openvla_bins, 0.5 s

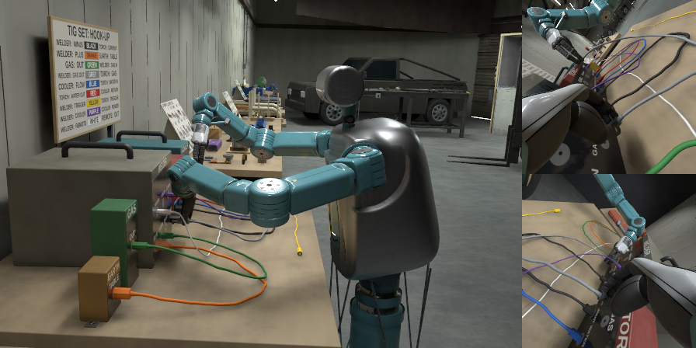R -211 -30 1706, -14 97 21, -4 21 -98, 10, tips 15 33 125, 24 58 126, 7 59 125. L -223 131 1493, -18 90 39, 3 41 -91, 11, tips 15 -33 124, 24 -58 125, 7 -59 125. Base. Camera 1324, 3 -98 -21

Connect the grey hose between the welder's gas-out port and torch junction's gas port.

128 128 128 128 128 128 0 128 128 128 128 128 128 128 128 128 112 140 134 128 126 127 0 128 128 128 128 128 128 128 128 128 128 128 128
